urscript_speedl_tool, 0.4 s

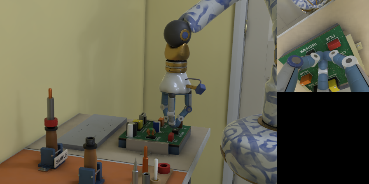R 109 383 1195, 0 100 0, -98 0 -22, 0, tips 0 -6 146, 5 3 146, -5 3 146. Base. Camera 455, 1 24 97, 100 -2 0

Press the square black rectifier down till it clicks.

speedl(in_tool([-0.045, -0.025, 0.019, 0.00, 0.00, 0.00]), a=5)
rq_move(214)
set_thumb([0.000, -0.014, 0.010])
set_index([0.017, 0.010, 0.020])
set_middle([-0.017, 0.010, 0.020])
set_base([0.000, 0.000, 0.000])
